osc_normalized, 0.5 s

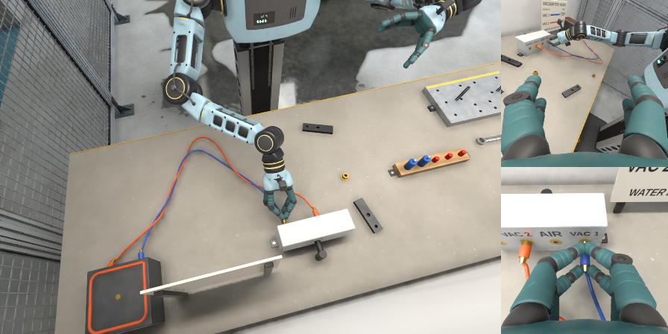R 677 -134 64, 74 -1 -68, -1 -100 0, 0, tips 19 -4 131, 19 5 132, -19 11 130, -19 -9 130. L 338 303 284, 24 -91 -35, -87 -36 34, 112, tips 19 66 131, 19 -66 131, -19 -66 131, -19 66 131. Base. Camera 885 -257 828, -44 8 -89, 24 97 -3

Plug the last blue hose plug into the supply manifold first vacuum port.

[0.048, 0.009, 0.011, -0.002, -0.165, 0.015, 1.00, 0.000, 0.000, 0.000, 0.000, 0.000, 0.000, 0.000, 0.000, 0.000, 0.000, 0.000, 0.000, -0.002, 0.001, 0.000, 0.000, 0.000, 0.000, -1.00, 0.000, 0.000, 0.000, 0.000, 0.000, 0.000, 0.000, 0.000, 0.000, 0.000, 0.000, 0.000, 0.000, 0.000, 0.000]
